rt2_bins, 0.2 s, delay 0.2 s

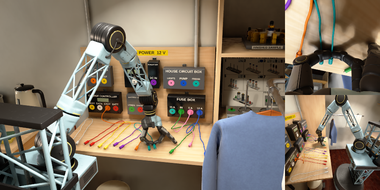R 562 -259 9, -9 -13 -99, 50 -86 6, 0, tips 0 -14 157, 30 113 167, 0 5 160, -30 115 165. Base. Camera -755 -720 836, 87 34 -35, 35 -94 -5

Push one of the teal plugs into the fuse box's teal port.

0 129 128 138 128 128 128 255 128 124 131 128 126 129 128 135 134 128 124 131 128 128 128
